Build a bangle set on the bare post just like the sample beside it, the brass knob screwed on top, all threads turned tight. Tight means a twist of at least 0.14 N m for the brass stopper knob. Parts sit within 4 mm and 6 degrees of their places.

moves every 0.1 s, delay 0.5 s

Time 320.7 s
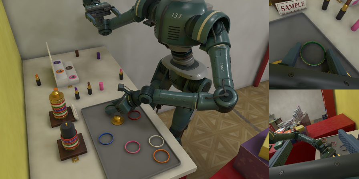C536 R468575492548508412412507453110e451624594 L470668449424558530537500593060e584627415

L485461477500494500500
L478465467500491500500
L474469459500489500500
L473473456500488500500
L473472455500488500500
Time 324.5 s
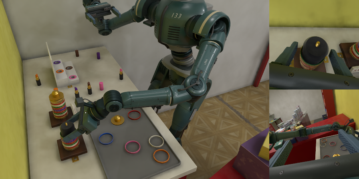C536 R468575492548507412412507453110e451624594 L436648392419558490488500599075e553617418

L553508505
L552510504
L553510504501501499500
L552510504
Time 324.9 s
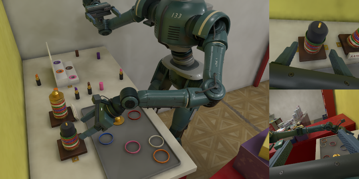C536 R468575492548507412412507453110e451624594 L452646394419558489487500599075e568618412

L553510503500500499500
L553511503
L552510503
L551510504501500499500
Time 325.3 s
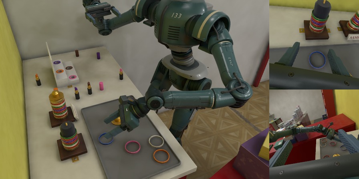C536 R468575492548507412412507453110e451624594 L474650396419558489487500599067e591616410

L550510504
L546510503
L536508502
L525505502
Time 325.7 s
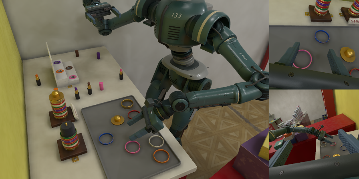C536 R468575492548507412412507453110e451624594 L496654397420559489487500599067e611609412

L513503501500500499500
hold
hold
hold
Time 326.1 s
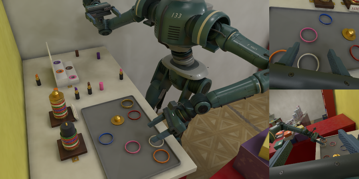C536 R468575492548507412412507453110e451624594 L516658399421560489487500599067e626595416

L503505501
L506510503
L507514503
L505515501
L501513500
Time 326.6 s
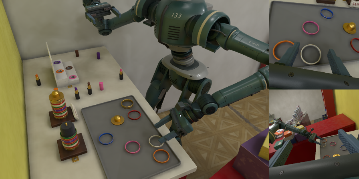C536 R468575492548507412412507453110e451624594 L521659399421560490487500599067e630590418

L496509499
L492507499
L491505498
L492503498
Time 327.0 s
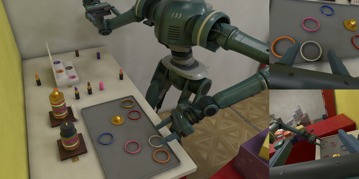C536 R468575492548508412412507453110e451624594 L523662400421560490487500599067e630590418

L494502498
L496501499
L497501499
L499500500
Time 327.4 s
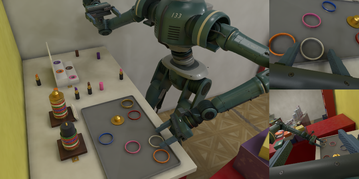C536 R468575492548508412412507453110e451624594 L522666400421560490487500599067e628593417

hold
hold
L500500500500500500489
hold
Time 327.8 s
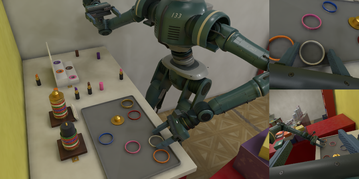C536 R468575492548508412412507453110e451624594 L519668399421560490487500599067e627596416

hold
hold
hold
hold
